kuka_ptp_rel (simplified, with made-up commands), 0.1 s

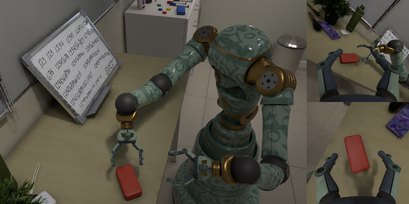R joints 73 -5 -34 61 48 -76 58, 572 105 78, 34 60 -73, 92 -37 12, 71, tips 0 -41 96, 0 40 97. L joints 39 35 11 103 -97 67 -89, 514 239 172, 74 -65 -16, -49 -69 54, 52, tips 0 32 96, 0 -31 97. Torso joints 208. Camera 766 566 711, -40 -66 -63, -86 52 1

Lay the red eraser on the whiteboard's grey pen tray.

R: PTP_REL {A1 -0.53, A2 -0.58, A3 -0.20, A4 -1.80, A5 -0.26, A6 1.67, A7 -1.10}
R: GRIP(70.1)
L: GRIP(52.6)
